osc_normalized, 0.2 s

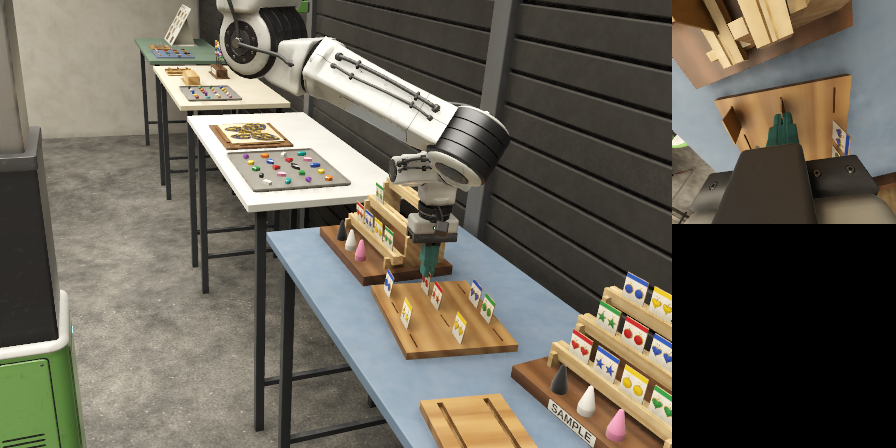R 700 25 66, 0 0 -100, 99 -16 0, 1. Base. Camera 50 -1043 671, 35 86 -38, 93 -36 5

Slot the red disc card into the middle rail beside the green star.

[-0.005, 0.007, 0.144, 0.000, 0.000, 0.000, 1.00, 0.000, 0.000, 0.000]
